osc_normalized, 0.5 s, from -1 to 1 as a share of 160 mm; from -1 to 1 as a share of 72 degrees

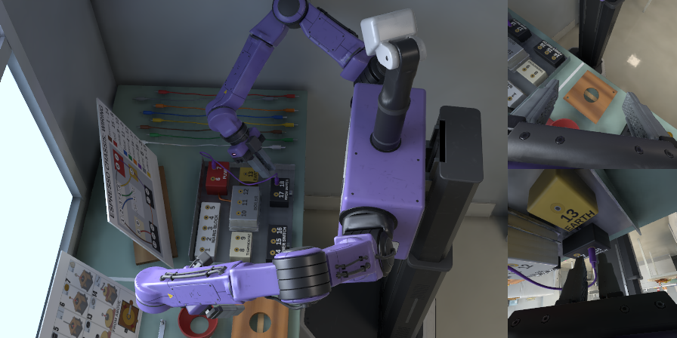R 339 -121 83, -63 30 -72, -43 -90 0, 19. L 362 323 249, -59 -39 -71, -55 83 0, 94. Base. Camera 164 906 1624, 11 -55 -83, -99 -15 -3

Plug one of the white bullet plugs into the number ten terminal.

[0.147, -0.110, 0.209, -0.181, -0.297, -0.171, 0.59, 0.000, 0.000, 0.000, 0.000, 0.000, 0.000, -1.00, 0.000, 0.000, 0.000]
